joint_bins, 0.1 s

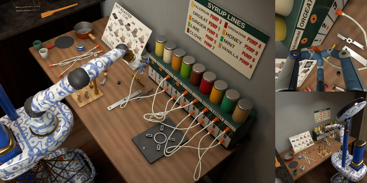R joints 46 47 65 88 116 -44 36, 704 -54 170, 57 -1 -82, -82 0 -57, 1, tips 0 -8 129, 9 2 135, -9 2 134. Torso joints 513. Base. Camera -15 -992 1324, 38 53 -76, 81 -59 0

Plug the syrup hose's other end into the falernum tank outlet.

123 133 126 120 127 126 126 13 128 128 128 128 128 128 128 128 128 128 128 128 128
